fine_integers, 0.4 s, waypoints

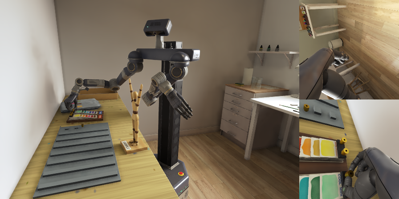R 502 -481 51, 0 0 -100, 92 40 0, 3, tips 18 34 105, 18 60 107, 6 44 73, -10 40 65, -21 39 58. L 200 341 185, -70 29 -65, -58 -76 29, 96, tips 15 12 123, 21 -106 124, 4 -106 125, -13 -107 122, -28 -104 102. Base. Camera 1057 883 533, -70 -66 -27, -69 72 1
50197,-48144,5063,-17185,-26272,15,275,1760,3422,10539,1811,6032,10686,622,4362,7267,-970,4026,6462,-2123,3910,5838,19976,34118,18550,26380,-10878,-13128,9600,1504,1201,12308,2110,-10568,12423,401,-10622,12529,-1255,-10689,12155,-2815,-10437,10222,0,0,0

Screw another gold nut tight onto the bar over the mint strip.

50065,-48085,5070,-19858,-24302,-18,0,1986,4796,9855,2119,4652,10012,614,4369,6826,-968,4031,6037,-2070,3893,5439,19908,34151,18559,26370,-10882,-13111,9600,1504,1201,12308,2110,-10568,12423,401,-10621,12529,-1255,-10689,12155,-2815,-10437,10222,-2,-2,-1
